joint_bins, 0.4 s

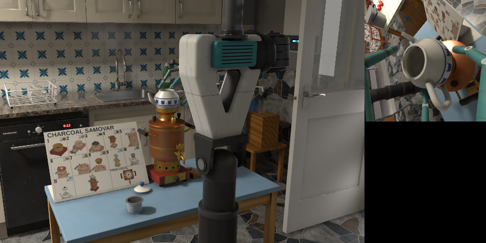R joints 82 44 -87 50 -47 92 -100, 625 -195 398, -18 71 -69, 17 -66 -73, 131, tips 0 -72 200, 62 36 200, -62 36 200. Torso joints 480. Base. Camera -770 621 698, 82 -52 -25, -54 -84 1

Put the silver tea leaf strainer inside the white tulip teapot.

143 124 129 103 127 153 124 191 128 128 128 128 128 128 128 128 128 128 128 128 128
